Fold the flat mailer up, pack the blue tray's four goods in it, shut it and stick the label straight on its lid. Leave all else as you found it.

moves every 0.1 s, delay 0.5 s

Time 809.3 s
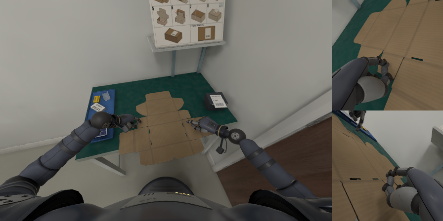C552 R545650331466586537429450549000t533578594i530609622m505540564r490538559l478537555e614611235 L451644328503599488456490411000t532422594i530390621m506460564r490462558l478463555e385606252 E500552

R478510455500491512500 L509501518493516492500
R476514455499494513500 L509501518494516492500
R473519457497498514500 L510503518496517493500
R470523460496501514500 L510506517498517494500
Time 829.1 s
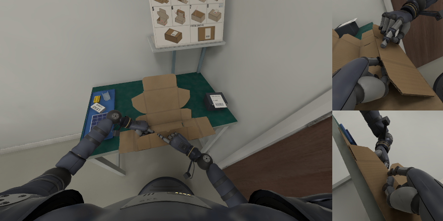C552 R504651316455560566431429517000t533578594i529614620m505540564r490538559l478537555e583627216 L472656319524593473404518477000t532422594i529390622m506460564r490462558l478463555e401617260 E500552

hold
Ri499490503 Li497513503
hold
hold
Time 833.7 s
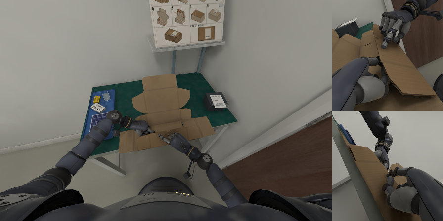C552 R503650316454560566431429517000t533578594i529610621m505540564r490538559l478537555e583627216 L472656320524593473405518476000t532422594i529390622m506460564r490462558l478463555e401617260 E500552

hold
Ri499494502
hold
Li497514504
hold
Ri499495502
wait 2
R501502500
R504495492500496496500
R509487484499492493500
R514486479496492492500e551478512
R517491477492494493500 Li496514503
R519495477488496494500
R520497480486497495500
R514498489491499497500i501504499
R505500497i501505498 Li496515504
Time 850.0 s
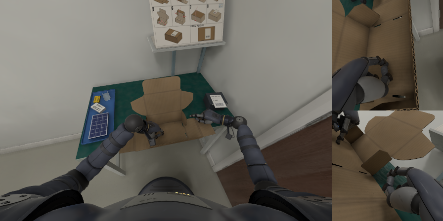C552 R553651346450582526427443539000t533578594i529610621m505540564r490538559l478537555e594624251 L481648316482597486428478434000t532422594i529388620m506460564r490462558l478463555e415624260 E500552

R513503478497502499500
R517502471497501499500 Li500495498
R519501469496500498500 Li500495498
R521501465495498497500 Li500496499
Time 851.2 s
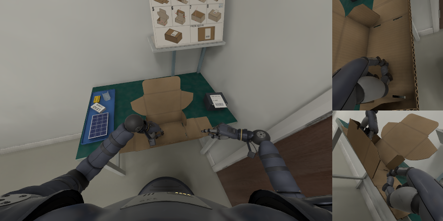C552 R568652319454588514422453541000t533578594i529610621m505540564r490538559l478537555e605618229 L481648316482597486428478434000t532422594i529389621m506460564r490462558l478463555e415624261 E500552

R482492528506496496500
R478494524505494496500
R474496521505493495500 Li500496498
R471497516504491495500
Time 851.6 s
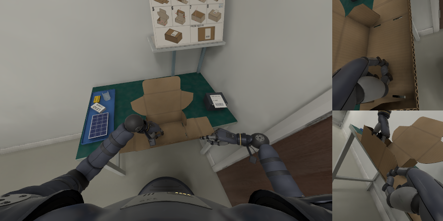C552 R563654313454588509419454536000t533578594i529609621m505540564r490538559l478537555e606617225 L481648316482597486428478434000t532422594i529389621m506460564r490462558l478463555e415624261 E500552

R470497510503489495500i500502500 Li500497498
R471499503502488495500
R472502496501488496500i500503499 Li500497499
R476505489499488497500 Li500498499
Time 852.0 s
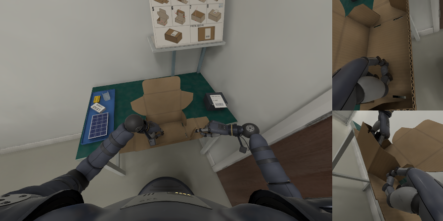C552 R555651324459590513414457527000t533578594i529608622m505540564r490538559l478537555e604619235 L481648316482597486428478434000t532422594i529389621m506460564r490462558l478463555e415624260 E500552

R481506485497490497500
R490505490498494498500i501502499 Li500498500
R497502497i501501500 Li500500501
hold
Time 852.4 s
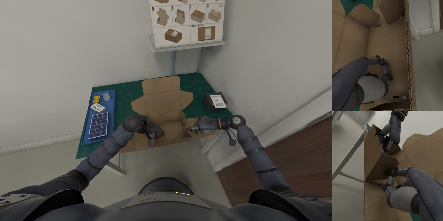C552 R542650326464593511408463510000t533578594i528609622m505540564r490538559l478537555e601620246 L482648316482597486428478434000t532422594i529389620m506460564r490462558l478463555e415624260 E500552

R500501501 Li500498500
hold
R501500502
R508497509501504500500
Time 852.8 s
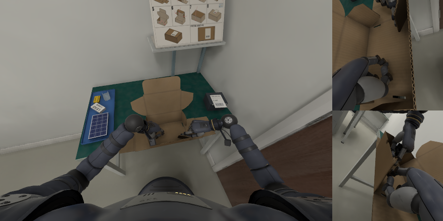C552 R536651321466594505406466499000t533578594i528611621m505540564r490538559l478537555e600621249 L482648316482597486428478434000t532422594i529389620m506460564r490462558l478463555e415624260 E500552

R516494515502509500500
R522493514501512501500
R526494509500513503500
R530496503499512503500i500499500
R530498497498511503500
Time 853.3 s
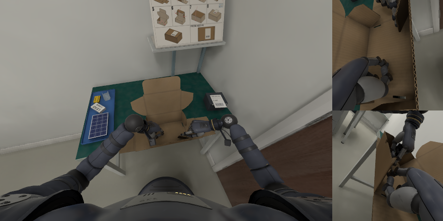C552 R536651322466594505406466500000t533578594i529611621m505540564r490538559l478537555e600621249 L482648316483598486428478434000t532422594i529390621m506460564r490462558l478463555e415624260 E500552

R521501491497510505500i500499500
R510504487497509506500
R505506486498508507500
R504506485498508507500
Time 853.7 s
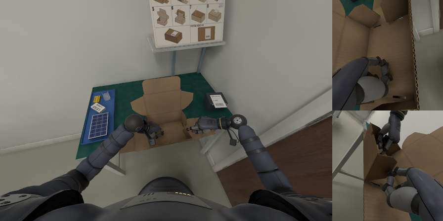C552 R546648326465593512408463516000t533578594i529611621m505540564r490538559l478537555e602620245 L482648316483598486428478434000t532422594i529390621m506460564r490462558l478463555e415624260 E500552

R504506482498506507500 Li500498499
R503506479498504507500
R499506474498501507500
R494506472498499507500
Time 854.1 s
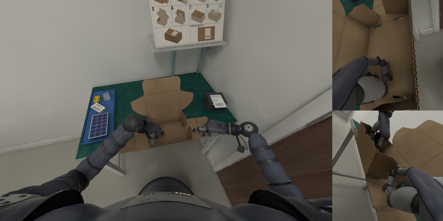C552 R553648322460591514415458530000t533578594i529610621m505540564r490538559l478537555e605618235 L482648316483598486428478434000t532422594i529390622m506460564r490462558l478463555e415624260 E500552

R485506477499499508500
R478506486501501509500
R475504496504503510500 Li500499499
R478502505505504509500
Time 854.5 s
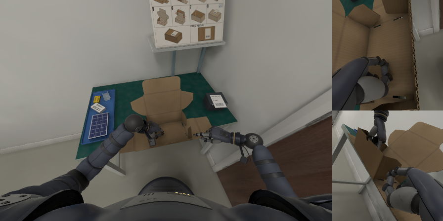C552 R554650313452586516422450538000t533578594i529610621m505540564r490538559l478537555e602619223 L482648316483597486428478434000t532422594i529390621m506460564r490462558l478463555e415624260 E500552

R483500512506505509500
R490499514506505508500
R503502506505503507500 Li500500501
R515506497503502506500i499501500
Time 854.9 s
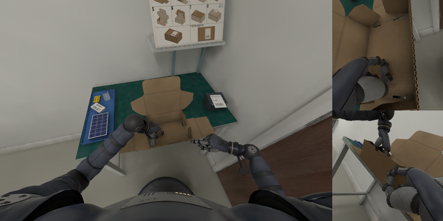C552 R547652304441579516430440538000t533578594i529610621m505540564r490538559l478537555e597620214 L482648316482597486428478434000t532422594i529390621m506460564r490462558l478463555e415624260 E500552

R526507498503503506500
R530506503503505505500 Li500499500
R521504505502504503500
hold
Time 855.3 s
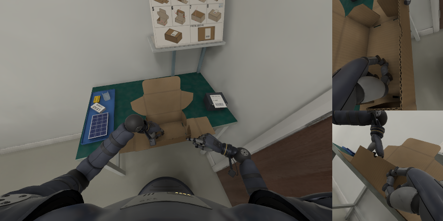C552 R540651308433569527440428536000t533578594i529609621m505540564r490538559l478537555e587624212 L482648316482597486428478434000t532422594i529390620m506460564r490462558l478463555e415624260 E500552

hold
R500500501500500500500 Li500499500
R502502502500501501500
R513508506501504504500
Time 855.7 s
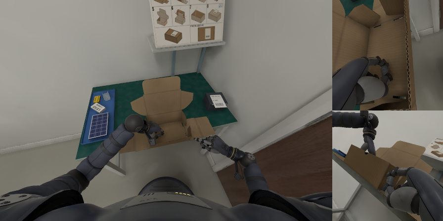C552 R551653308430562534448422536000t533578594i529610621m505540564r490538559l478537555e585625212 L482648316482597486428478434000t532422594i529390621m506460564r490462558l478463555e415624260 E500552

R525515511502508506500
R529520510501511508500
R527524506500513509500
R521528500499512510500
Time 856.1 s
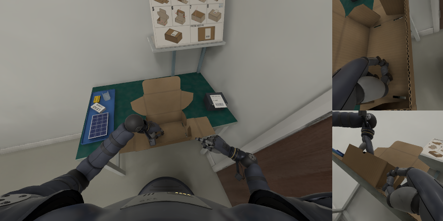C552 R552653309430562535449422536000t533578594i528610621m505540564r490538559l478537555e585625212 L482648316483598486428478434000t532422594i529390621m506460564r490462558l478463555e415624260 E500552

R513531497498511511500 Li500499499
R502531503496511512500 Li500499499
R494527513496511512500
R489516523498508512500
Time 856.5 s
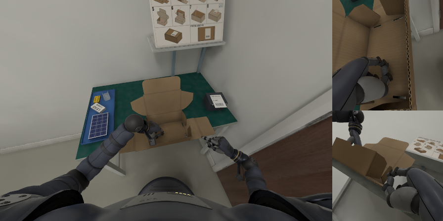C552 R562659312429554545462416540000t533578594i528610621m505540564r490538559l478537555e583627215 L482648316483598486428478434000t532422594i529390622m506460564r490462558l478463555e415624260 E500552

R488502528501505510500
R491484523505497504500e501502517 Li500500501
R496469515510490499500e513499511 Li500501501
R501462511511486495500e520497510 Li500500501
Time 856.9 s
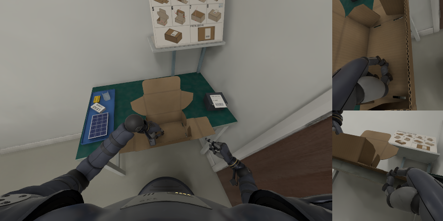C552 R565671313429543556485413548000t533578594i528610621m505540564r490538559l478537555e576630220 L482648316482597486428478434000t532422594i529390621m506460564r490462558l478463555e415624260 E500552

R501461512509485493500e521496511
R499463512507485492500i501502499e522495511
R495466511506485491500e521494512 Li500498499
R493468510504485489500
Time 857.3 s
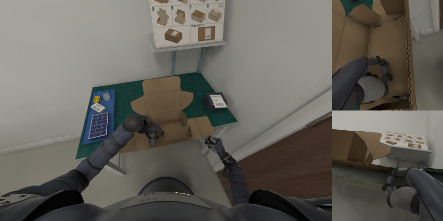C552 R561669323426532559495410543000t533578594i528610622m505540564r490538559l478537555e571632229 L482648316483598486428478434000t532422594i529390621m506460564r490462558l478463555e415624260 E500552

R491470510503485489500i501503498
R489473509503486488500i501504498 Li500499499
R487476508503487488500
R486477507503488488500i500502499
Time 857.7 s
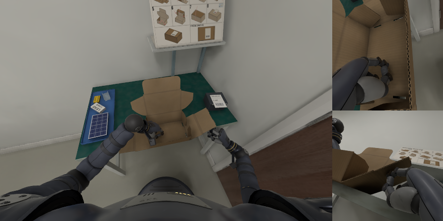C552 R561652327418534546477407528000t533578594i528608622m505540564r490538559l478537555e580630234 L482648316483598486428478434000t532422594i529390622m506460564r490462558l478463555e415624260 E500552

R486479507503489489500
R491487505502494493500i500501500 Li500501500
R497496503501498498500i500501500
hold
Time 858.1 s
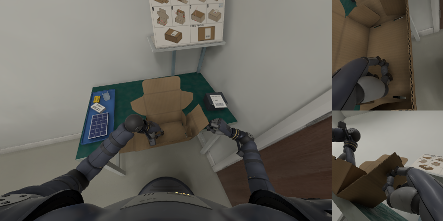C552 R556640329417547530456412516000t533578594i529609621m505540564r490538559l478537555e589627240 L482648316483597486428478434000t532422594i529390621m506460564r490462558l478463555e415624260 E500552

Ri500501500
hold
Li500501501
hold
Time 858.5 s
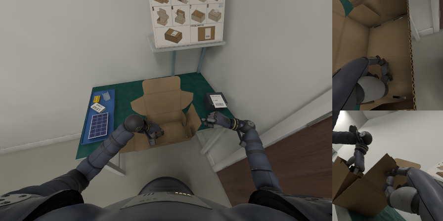C552 R552633331421557521443418507000t533578594i529610621m505540564r490538559l478537555e594625246 L482648316482597486428478434000t532422594i529390620m506460564r490462558l478463555e415624260 E500552

R500502501
Li499501502
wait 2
Li500499500
Rt499499503i500499501m500500501 Li500501500
Rt498485516i498498502m500498512r500498504 Li500502500
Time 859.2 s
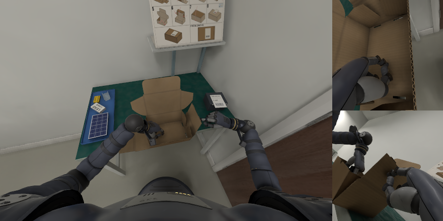C552 R552633331420556521444418507000t533578594i529611621m505540564r490538559l478537555e593625246 L482648316482597486429478434000t532422594i529390621m506460564r490462558l478463555e415624260 E500552

Rt493456530i496496502m500510540r500496524l502496514 Li500501500
Rt489428528i496495502m499541557r498525557l500506540 Li500499500
Rt486427514i496497502m499565547r498562558l496539552
Rt488448500i497499501m499557522r498565538l491569533
Rt492474496i496500501m499530504r499544509l496557510 Li500498499
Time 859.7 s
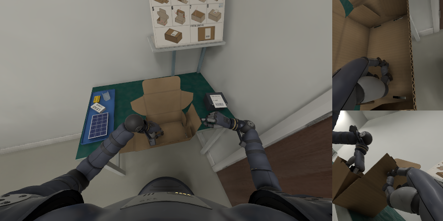C552 R552634331420556521444418507000t533578595i529611621m505540564r490538559l478537555e593625246 L482648316483598486428478434000t532422594i529391622m506460564r490462558l478463555e415624260 E500552

Rm500511499r500519498l497530495
Rr500511498l501509497
hold
R495496502501498498500t500508501i500492501m500495500r500497499l500498501 Li500499499
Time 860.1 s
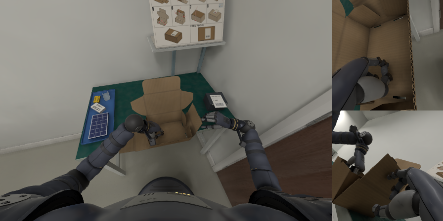C552 R552634331420556521444418507061t523514627i524606624m505573622r488556614l477542595e593625246 L482648316483598486428478434000t532422594i529390622m506460564r490462558l478463555e415624260 E500552

R486487503503493494500r500496500l499500500
R476483505505490491500i501494501m500495500r500495500
R468485506507490490500i501499500m500499500r500496500l500500501
R467489507507492490500m500497500l500498501 Li500500501
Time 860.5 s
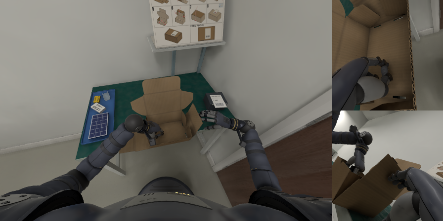C552 R552634331420556521444418507096t515488623i520605624m504605625r488603622l473600604e593625246 L482648316483598486428478434000t532422594i529390622m506460564r490462558l478463555e415624260 E500552

R472493509508494490500
R478497510508495489500 Li500500501
R480500509508495489500i500502500 Li500500499
R482503509508496490500 Li500498499
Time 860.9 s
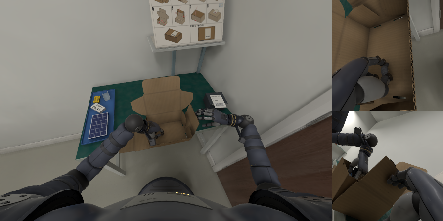C552 R546629332423562517437422498087t515496624i520597625m504600625r488602622l472601604e594623250 L482648316482597486428478434000t532422594i529390621m506460564r490462558l478463555e415624260 E500552

R483506509509496490500i500502500 Li500499499
R484509509508496491500
R485512508507497491500
R490510507505499493500
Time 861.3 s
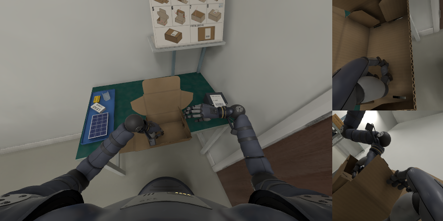C552 R534626335432571518427434482086t515496624i521596625m504598625r488598621l473595607e593622259 L482648316483598486428478434000t532422594i529390622m506460564r490462558l478463555e415624261 E500552

R495506504i500499500
Ri500498500 Li500500501
hold
Ri500497501
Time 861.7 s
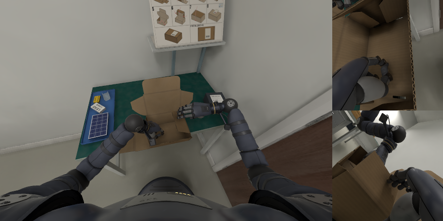C552 R527628338441578523420449470087t515496624i521599625m504598625r488598621l473595607e591621265 L482648316482597486428478434000t532422594i529390621m506460564r490462558l478463555e415624260 E500552

L497501499499500501500
Ri500496501 L495488498502499494500i500499499
L494477498505497488500i500499499e488500481
L494476497507495485500i500501500
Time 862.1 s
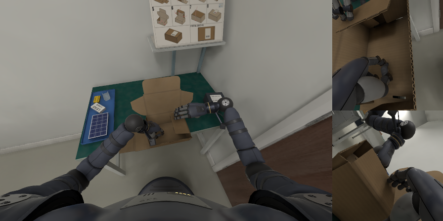C552 R525631339446580526417455466087t515496624i521599625m504598625r488598621l473595607e590621266 L482648316482597486428478434000t532422594i529390621m506460564r490462558l478463555e415624260 E500552

R500500500i500496501 L494482497506494484500i500501500
L494487498504493483500
Ri501496501 L494490499503492483500
L495492499502492483500
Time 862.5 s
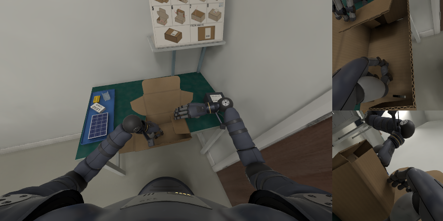C552 R525631339446580525417454467087t515496624i521600625m504598625r488598621l473595607e590621265 L481646315487598488428482433000t532422594i529390622m506460564r490462558l478463555e412624257 E500552

L496493499501493482500
L496494500500493482500
L496495502500492483500
L496496502500492483500e505501474
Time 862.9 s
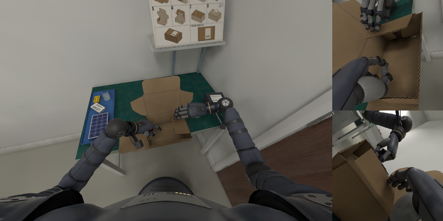C552 R525631339446580526417455467086t515496624i521598625m504598625r488598621l473595607e590621266 L479638314512599496433505426000t532422594i529390621m506460564r490462558l478463555e407624246 E500552

Ri500497500 L497497502499493483500
L498498503498493483500
Ri500497500 L498498504497493482500
L498498504497493482500
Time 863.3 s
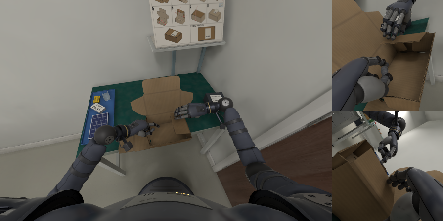C552 R525631339446580526417455467086t515496624i521597626m504598625r488598621l473595607e590621266 L478634314537593501446523419000t532422594i529390621m506460564r490462558l478463555e404623233 E500552

L498499504497492483500
L499500504496493483500
L499499505496493483500
L499499505495493483500e515504489
